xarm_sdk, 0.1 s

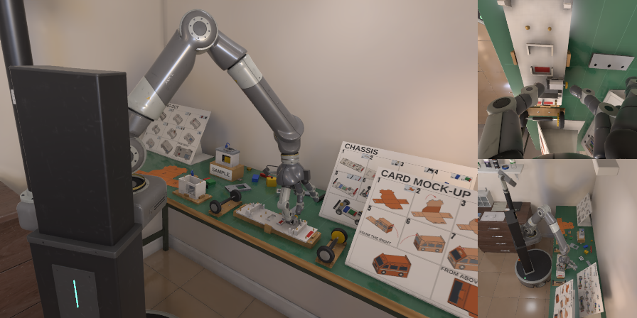R 256 -502 61, -9 -18 -98, 90 -44 0, 48, tips 0 -37 176, 30 122 159, 0 35 178, -30 122 159. Base. Camera -641 -450 539, 93 15 -33, 19 -98 7
arm.set_servo_cartesian([255.9, -501.6, 61.2, -179.9, 11.9, 63.9])
arm.set_gripper_position(269)
arm.move_thumb(0.0, -36.7, 175.8)
arm.move_index(30.3, 121.8, 159.0)
arm.move_middle(0.0, 34.7, 177.8)
arm.move_ring(-30.3, 121.8, 159.0)
base.move(0.0, 0.0, 0.0)

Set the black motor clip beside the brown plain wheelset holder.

arm.set_servo_cartesian([256.0, -501.6, 77.9, -179.9, 11.9, 63.9])
arm.set_gripper_position(272)
arm.move_thumb(0.0, -36.9, 175.8)
arm.move_index(30.3, 123.7, 157.6)
arm.move_middle(0.0, 34.1, 178.0)
arm.move_ring(-30.3, 123.6, 157.7)
